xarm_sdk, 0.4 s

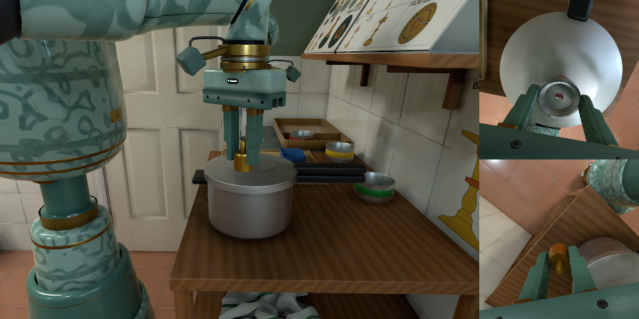R 420 -225 1067, 1 -1 -100, -81 58 -1, 26. L 441 -25 1038, -1 0 -100, 0 -100 0, 53. Base. Camera 415 -647 1207, 0 94 -33, 100 0 1
right.set_servo_cartesian([419.7, -224.9, 1066.6, -179.4, -0.3, -125.8])
right.set_gripper_position(198)
left.set_servo_cartesian([440.8, -25.2, 1037.5, -179.8, 0.4, -0.1])
left.set_gripper_position(410)
base.move(0.0, 0.0, 0.0)

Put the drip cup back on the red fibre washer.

right.set_servo_cartesian([419.6, -224.4, 1066.9, -179.4, -0.3, -125.8])
right.set_gripper_position(0)
left.set_servo_cartesian([441.6, -27.3, 1037.1, -179.9, 0.3, 0.0])
left.set_gripper_position(366)
base.move(0.1, -0.1, 0.0)
